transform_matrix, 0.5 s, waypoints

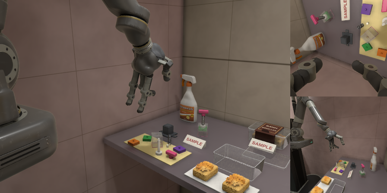R 614 -63 265, 61 5 -79, -76 33 -57, 56, tips 0 -43 176, 30 123 158, 0 36 178, -30 123 158. Camera -133 -489 454, 81 53 -26, 54 -84 -2
matrix: -0.227 -0.758 0.612 0.614 -0.944 0.326 0.053 -0.063 -0.240 -0.565 -0.789 0.265; gripper: 0.056; thumb: 0.000 -0.043 0.176; index: 0.030 0.123 0.158; middle: 0.000 0.036 0.178; ring: -0.030 0.123 0.158

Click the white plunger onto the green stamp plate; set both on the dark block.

matrix: -0.747 -0.312 0.587 0.602 -0.262 0.950 0.171 -0.071 -0.611 -0.026 -0.791 0.240; gripper: 0.049; thumb: 0.000 -0.037 0.175; index: 0.030 0.126 0.156; middle: 0.000 0.035 0.178; ring: -0.030 0.126 0.156
